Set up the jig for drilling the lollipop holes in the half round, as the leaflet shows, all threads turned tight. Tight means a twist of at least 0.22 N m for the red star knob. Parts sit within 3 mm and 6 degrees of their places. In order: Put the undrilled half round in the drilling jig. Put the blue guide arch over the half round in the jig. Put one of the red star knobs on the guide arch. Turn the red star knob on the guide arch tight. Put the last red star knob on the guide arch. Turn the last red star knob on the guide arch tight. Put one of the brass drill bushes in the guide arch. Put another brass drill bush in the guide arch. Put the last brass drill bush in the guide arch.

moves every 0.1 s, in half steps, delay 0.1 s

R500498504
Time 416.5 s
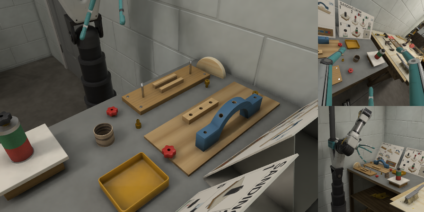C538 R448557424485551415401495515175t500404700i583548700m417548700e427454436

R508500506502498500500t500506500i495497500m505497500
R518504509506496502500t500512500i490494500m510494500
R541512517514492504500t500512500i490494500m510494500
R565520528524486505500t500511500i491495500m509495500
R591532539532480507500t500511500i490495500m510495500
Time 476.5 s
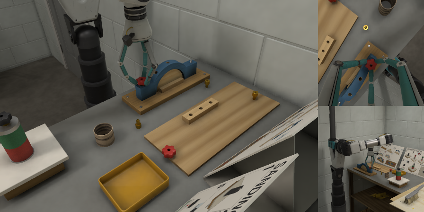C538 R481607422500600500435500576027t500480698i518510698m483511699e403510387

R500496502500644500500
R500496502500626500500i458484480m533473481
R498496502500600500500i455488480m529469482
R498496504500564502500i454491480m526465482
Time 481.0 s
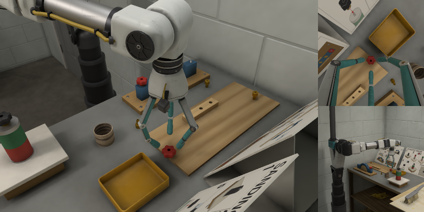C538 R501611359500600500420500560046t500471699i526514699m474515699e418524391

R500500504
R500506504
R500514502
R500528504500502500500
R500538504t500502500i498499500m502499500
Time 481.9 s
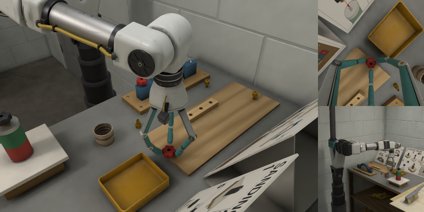C538 R501619359500600500421500561040t500473699i522513699m477513699e419528391

R500508502t500504500m504498500
Rt500505500i496498500m504497500
Rt500500499i500500499m504497500
Rt500505499i493496498m506496498
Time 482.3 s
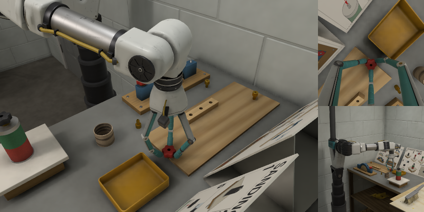C538 R501621359500600500421500561032t500478700i520512700m481511700e419529391

Rt500513496i482489494m516491494
Rt500517495i479488493m519489493
hold
Ri481487492m518490493
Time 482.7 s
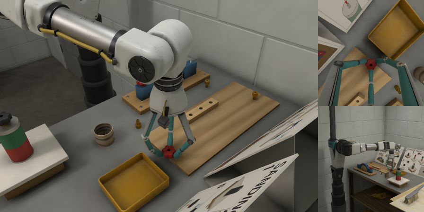C538 R501621359500600500421500561029t500479699i518512699m482510699e419529391

hold
Ri481486493
R500494504
R500486504
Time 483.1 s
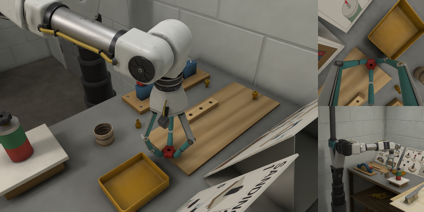C538 R501621359500600500421500561029t500479699i518511699m483510699e419529391

R500472510498492496500
R503452518494478492500
R503438536487456484500
R506432556479432477500
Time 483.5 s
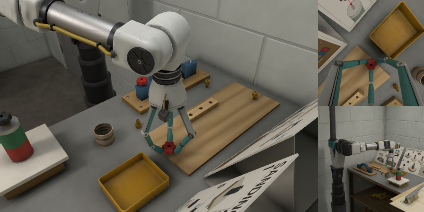C538 R501617360502600498417503556029t500479699i519511699m483510699e417527390

R507432572469414469500t500517495i478485491m520488492e403438469
R507436586461404465500t500519494i475483490m523487491e395444472
R509442594453400466500t500522493i472482488m526485489e399450480
R509452600447400468500e417458487
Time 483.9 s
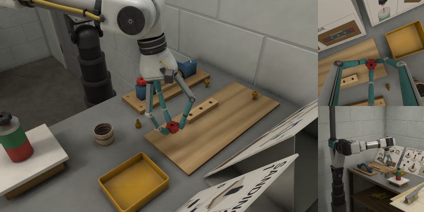C538 R504606370522597486404524512029t500479699i519511699m483510699e403517386

R514458604439400472500m525486489e438456494
R516462610431400476500t500521493i472481488e458458499
R518466615427400485500e488456506
R520470619424402495500
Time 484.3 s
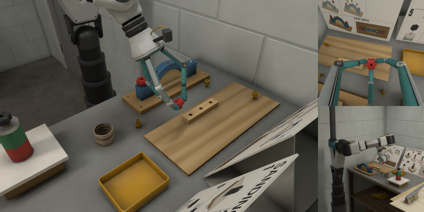C538 R507599385547584474418531451029t500479699i519511699m483510698e392509384

R522474621422404507500
R526474621421404517500t500518494i477484490m521489492e571432534
R526478621425406529500t500516496i479486492m518490494e590414549
R528482619429406538500t500518494i476484490m521489492e604398568
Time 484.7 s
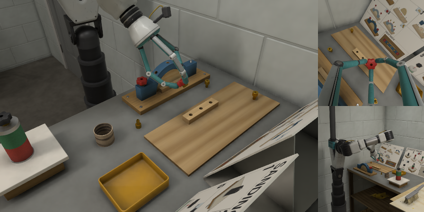C538 R512595403561573469457498410029t500479699i519511699m484510699e398501387

R528486617438408550500t500520493i473482488m524487490e609398582
R530490613444406558500t500515496i480486492m517491494e605402592
R532492609454408564500t500515495i478485491m518490493e595424587
R532496601464408565500t500514496i480486492m517490494
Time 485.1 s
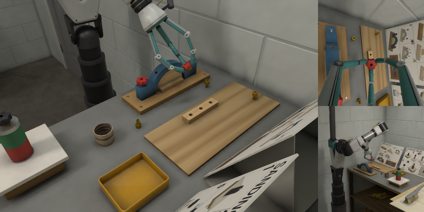C538 R516593421555579473511461409029t500479699i519511699m483510699e415485399

R533498599474406567500t500518495i475484490m521488492
R533504597484404567500t500518494
R533510595492400566500t500519494i474483489m522487491
R533516595498398564500
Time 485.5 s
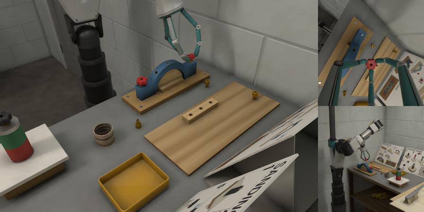C538 R520594437534592483567463435029t500479699i519511699m483510699e428481409

R531522591504400558500
R527528587508406550500m522488491
R523528573509418538500t501521493i472481488m525487490
R516522555507438526500
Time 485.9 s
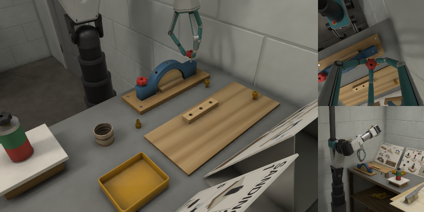C538 R523598452509600496598491480029t500479699i519511699m483510699e442495413

R509514536505458516500
R505506520i472482488m524486490
hold
hold
